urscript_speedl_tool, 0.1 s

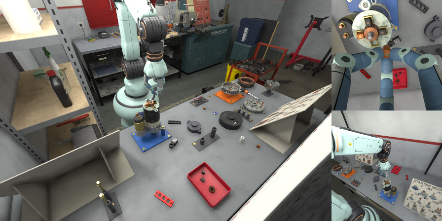R -44 363 563, 0 100 2, 100 0 -6, 4, tips 0 -13 146, 9 7 147, -5 3 146. Base. Camera 658, -1 65 76, 100 1 0

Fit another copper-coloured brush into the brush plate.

speedl(in_tool([-0.061, -0.038, 0.069, 0.00, -0.02, -0.53]), a=5)
rq_move(255)
set_thumb([0.000, 0.000, 0.000])
set_index([0.000, 0.000, 0.000])
set_middle([0.000, 0.000, 0.000])
set_base([0.000, 0.000, 0.00])
